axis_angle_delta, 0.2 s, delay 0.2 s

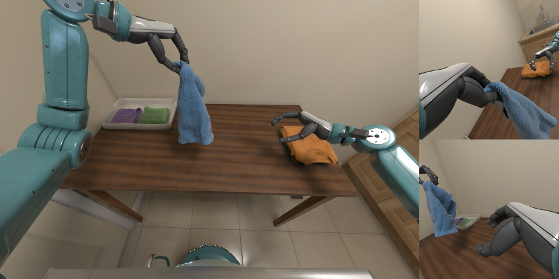R 489 -239 1014, -2 88 -48, 97 14 22, 56, tips 15 11 124, 21 82 125, 4 83 125. L 548 81 1192, 6 -37 -93, -69 65 -31, 2, tips 18 -41 123, 20 -61 125, 4 -57 125. Base. Head 0 49. Camera 149 0 1353, 66 0 -75, 0 -100 0

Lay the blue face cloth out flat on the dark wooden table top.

right position: 0.3 0.0 -0.6; rotation: 0.94 0.35 0.02 2.5; gripper: 5.7; thumb: 0.0 0.0 0.0; index: 0.0 0.0 0.0; middle: 0.0 0.1 -0.1
left position: -1.0 -0.3 0.0; rotation: 0.13 -0.22 -0.97 14.4; gripper: 0.0; thumb: 0.0 -1.3 -0.5; index: 0.0 1.4 -0.5; middle: 0.0 0.4 -0.2
head: 0.1 0.0
